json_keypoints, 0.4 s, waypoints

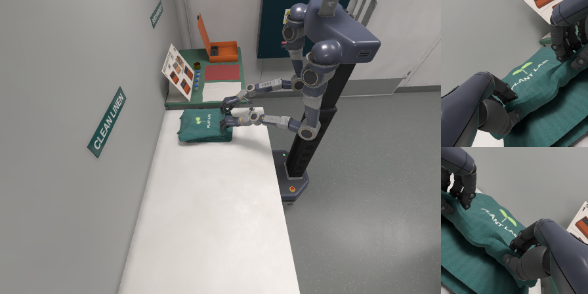R 481 -110 78, 46 16 -87, 85 21 48, 1, tips 23 42 123, 22 61 126, 4 55 125, -12 51 120, -28 54 110. L 478 29 76, 46 -14 -88, -85 20 -48, 2, tips 14 -43 122, 21 -60 126, 5 -61 125, -13 -58 120, -28 -57 109. Base. Camera 453 966 1030, 4 -62 -78, -100 -1 -5
{"right": {"points": [426.7, -130.0, 182.5, 472.6, -112.7, 72.5, 490.3, -108.3, 82.6], "thumb": [23.0, 42.4, 122.8], "index": [21.9, 60.8, 126.3], "middle": [4.3, 55.4, 124.9], "ring": [-11.9, 50.8, 120.2], "little": [-27.8, 53.8, 109.6]}, "left": {"points": [423.3, 46.5, 181.4, 468.9, 31.3, 70.8, 488.1, 26.9, 81.6], "thumb": [13.7, -43.4, 121.9], "index": [20.5, -60.5, 125.5], "middle": [4.8, -61.0, 125.3], "ring": [-12.7, -58.5, 120.4], "little": [-27.6, -56.5, 109.5]}, "base": [0.0, 0.0, 0.000]}

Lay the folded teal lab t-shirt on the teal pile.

{"right": {"points": [425.1, -130.7, 180.8, 471.3, -113.4, 70.9, 488.3, -109.1, 80.6], "thumb": [19.1, 67.9, 109.7], "index": [20.2, 40.7, 118.3], "middle": [4.0, 49.1, 121.0], "ring": [-11.9, 50.6, 120.2], "little": [-27.7, 54.3, 109.6]}, "left": {"points": [421.4, 47.2, 180.1, 468.2, 31.1, 70.4, 485.3, 27.2, 80.1], "thumb": [19.0, -65.8, 110.8], "index": [19.9, -43.1, 118.6], "middle": [4.9, -51.6, 121.1], "ring": [-12.6, -56.9, 119.8], "little": [-27.5, -56.5, 109.5]}}
